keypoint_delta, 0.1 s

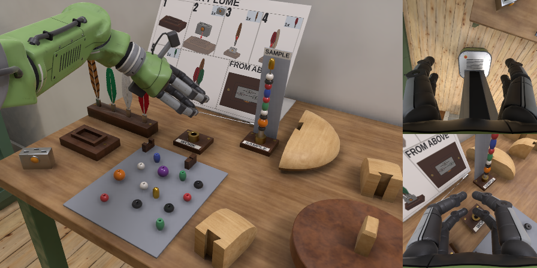R -2 308 622, 75 62 23, 27 3 -96, 8, tips 18 -12 147, 18 12 147, -18 12 147, -18 -12 146. L -435 278 406, 0 100 0, 96 0 -29, 126, tips 18 74 147, 18 -74 147, -18 -74 147, -18 74 147. Base. Camera 405, 2 53 85, 100 -3 0

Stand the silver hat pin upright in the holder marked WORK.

R509485517487523480483522470t500500500i500500500m500500500r500500501 L500500500500500500500500500 B500500500
